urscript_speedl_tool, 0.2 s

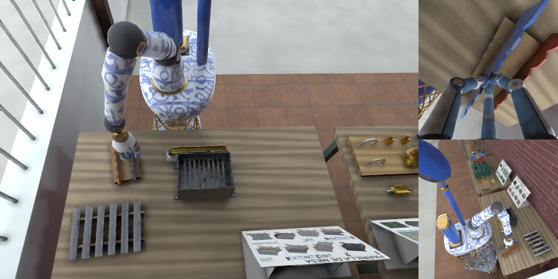R -288 1063 506, 0 100 0, -96 0 -27, 0, tips 0 -10 146, 5 5 146, -6 5 145. Base. Camera 1114, 5 87 48, 100 -6 0

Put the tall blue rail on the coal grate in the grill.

speedl(in_tool([0.003, 0.004, -0.053, 0.00, 0.00, 0.00]), a=5)
rq_move(216)
set_thumb([0.000, 0.000, 0.000])
set_index([0.000, 0.000, 0.000])
set_middle([0.000, 0.000, 0.000])
set_base([0.000, 0.000, 0.00])
